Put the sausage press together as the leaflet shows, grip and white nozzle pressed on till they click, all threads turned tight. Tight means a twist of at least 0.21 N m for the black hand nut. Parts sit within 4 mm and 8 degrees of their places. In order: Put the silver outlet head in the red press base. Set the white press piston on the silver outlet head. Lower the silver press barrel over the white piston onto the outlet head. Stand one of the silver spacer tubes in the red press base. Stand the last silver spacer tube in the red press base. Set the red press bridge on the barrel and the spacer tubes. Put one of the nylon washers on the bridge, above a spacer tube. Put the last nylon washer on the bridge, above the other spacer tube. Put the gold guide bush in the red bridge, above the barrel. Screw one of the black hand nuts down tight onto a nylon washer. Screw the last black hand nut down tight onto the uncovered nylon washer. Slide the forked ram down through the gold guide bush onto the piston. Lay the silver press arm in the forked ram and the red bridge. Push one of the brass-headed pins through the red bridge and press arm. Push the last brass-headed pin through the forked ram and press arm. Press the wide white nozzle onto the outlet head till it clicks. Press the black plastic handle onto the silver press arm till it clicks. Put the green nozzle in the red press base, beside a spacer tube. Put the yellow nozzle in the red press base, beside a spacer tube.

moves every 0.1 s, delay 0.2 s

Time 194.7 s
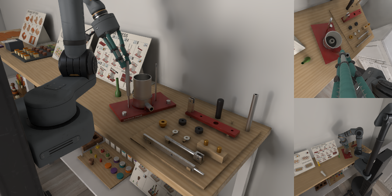C528 R477579477544587476572450452020e443491442

R499522500
R500520500
R500515500
R500510500
R500505500
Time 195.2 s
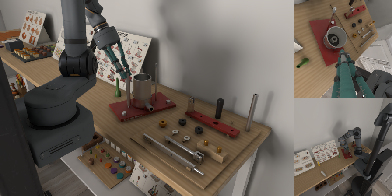C528 R477590478544587476572450452020e444492448

hold
hold
hold
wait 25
R500501500500500501513
hold
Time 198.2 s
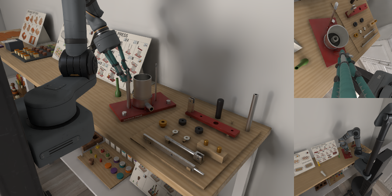C528 R477592478544587477573450452020e444492449

hold
hold
R499499500
R496492502
R491482505500500500504
